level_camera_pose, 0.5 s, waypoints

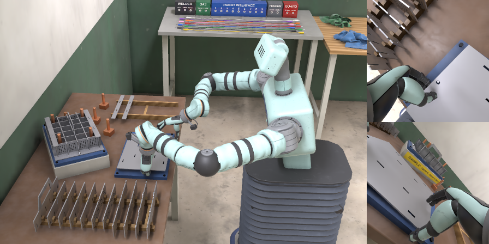R -69 1064 1626, -26 97 4, -96 -26 14, 71, tips 13 -2 104, 17 81 106, 3 81 105. L -142 1070 1399, 5 74 67, 5 -68 74, 5, tips 14 -32 104, 18 -51 105, 5 -48 106. Base. Camera 1105, 0 52 85, 100 0 0
R483766656474597504404474514071t500500500i500500500m500500500 L464767600505574567505432574005t500500500i500500500m500500500 B500500500

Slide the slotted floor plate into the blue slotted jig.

Rt501500500 L464768598505581558506442581010t500503500i500498500m500499499
